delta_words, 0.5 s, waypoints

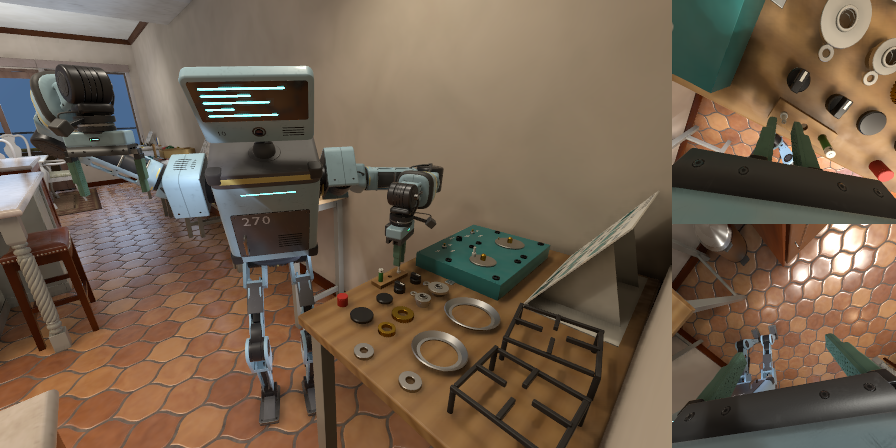R -493 147 649, 0 100 0, -98 0 -21, 110. L 185 437 832, 0 100 0, -54 0 -84, 21. Base. Camera 1343, -1 35 94, 100 2 0

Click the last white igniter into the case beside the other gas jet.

R down 1 L down 24 cw 1 B500500500
